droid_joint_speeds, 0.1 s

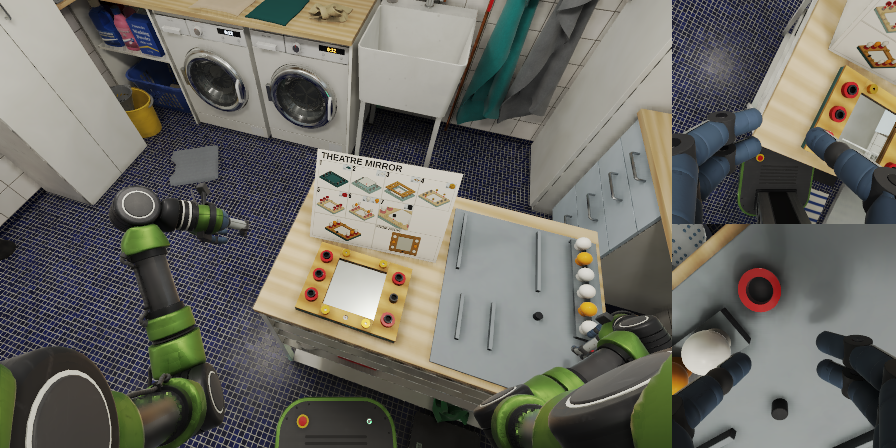R joints 65 6 84 14 -53 158, 305 -648 83, -1 2 -100, -67 74 2, 48, tips 0 -33 145, 12 32 147, -12 32 147. L joints 21 5 115 59 -109 94, 510 249 287, 28 -19 -94, 5 -98 21, 32, tips 0 25 146, 12 -24 147, -12 -24 146. Torso joints 815. Base. Head 0 57. Camera 103 -1 967, 54 0 -84, 0 -100 0

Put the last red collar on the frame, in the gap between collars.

[0.09, 0.11, -0.40, 0.02, 0.33, -0.02, 0.62, 0.000, 0.000, 0.000, 0.000, 0.000, 0.000, 0.000, 0.000, 0.000, 0.00, 0.00, 0.00, 0.00, 0.00, 0.00, 0.75, 0.000, 0.000, 0.000, 0.000, 0.000, 0.000, 0.000, 0.000, 0.000, 0.000, 0.000, 0.000, 0.00, 0.00, 0.00]
